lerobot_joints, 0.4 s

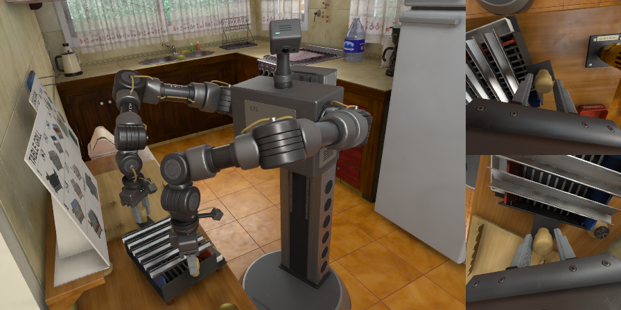R joints 112 25 -126 99 -61 16 -131, 546 -231 123, -1 0 -100, 93 38 -1, 39. L joints 106 5 -115 76 -71 21 124, 589 86 138, 0 0 -100, 61 79 0, 39. Torso joints 682. Base. Camera 954 646 785, -62 -64 -45, -68 73 -8
{"right_j1.pos": 112.4, "right_j2.pos": 25.0, "right_j3.pos": -126.2, "right_j4.pos": 98.8, "right_j5.pos": -61.3, "right_j6.pos": 16.4, "right_j7.pos": -130.6, "right_grip.pos": 35, "left_j1.pos": 106.2, "left_j2.pos": 4.9, "left_j3.pos": -115.3, "left_j4.pos": 76.0, "left_j5.pos": -70.6, "left_j6.pos": 21.3, "left_j7.pos": 123.8, "left_grip.pos": 35, "t1.pos": 681.7, "forward.pos": 0.0, "left.pos": 0.0, "turn_left.pos": 0.0}

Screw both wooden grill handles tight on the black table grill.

{"right_j1.pos": 113.8, "right_j2.pos": 24.5, "right_j3.pos": -129.0, "right_j4.pos": 99.3, "right_j5.pos": -58.4, "right_j6.pos": 17.4, "right_j7.pos": -154.9, "right_grip.pos": 23, "left_j1.pos": 105.1, "left_j2.pos": 5.1, "left_j3.pos": -113.3, "left_j4.pos": 75.3, "left_j5.pos": -72.6, "left_j6.pos": 20.1, "left_j7.pos": 147.4, "left_grip.pos": 22, "t1.pos": 681.9, "forward.pos": 0.0, "left.pos": 0.0, "turn_left.pos": 0.0}
